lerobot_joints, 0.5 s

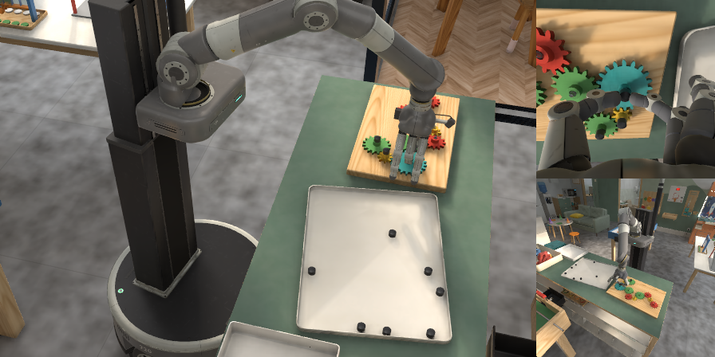R joints -14 55 20 81 -40 57 110, 630 286 57, 0 -4 -100, 14 -99 4, 12, tips 0 -19 157, 30 108 169, 0 16 159, -30 108 169. Torso joints 795. Base. Camera 950 -1252 1350, -34 66 -67, 89 46 0
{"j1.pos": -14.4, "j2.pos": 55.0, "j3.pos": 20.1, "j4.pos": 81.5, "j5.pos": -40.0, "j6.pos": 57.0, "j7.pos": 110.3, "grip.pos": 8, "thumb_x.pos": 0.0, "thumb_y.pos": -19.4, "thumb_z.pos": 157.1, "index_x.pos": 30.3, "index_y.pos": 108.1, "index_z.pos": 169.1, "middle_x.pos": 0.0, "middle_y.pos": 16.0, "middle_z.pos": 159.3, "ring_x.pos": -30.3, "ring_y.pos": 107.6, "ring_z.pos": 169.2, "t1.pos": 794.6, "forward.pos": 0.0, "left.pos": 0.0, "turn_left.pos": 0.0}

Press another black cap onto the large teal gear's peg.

{"j1.pos": -14.6, "j2.pos": 55.1, "j3.pos": 19.9, "j4.pos": 81.5, "j5.pos": -39.8, "j6.pos": 56.7, "j7.pos": 110.4, "grip.pos": 0, "thumb_x.pos": 0.0, "thumb_y.pos": -17.6, "thumb_z.pos": 156.1, "index_x.pos": 30.3, "index_y.pos": 107.1, "index_z.pos": 170.1, "middle_x.pos": 0.0, "middle_y.pos": 11.7, "middle_z.pos": 157.4, "ring_x.pos": -30.3, "ring_y.pos": 106.6, "ring_z.pos": 170.2, "t1.pos": 794.2, "forward.pos": 0.1, "left.pos": 0.0, "turn_left.pos": 0.0}
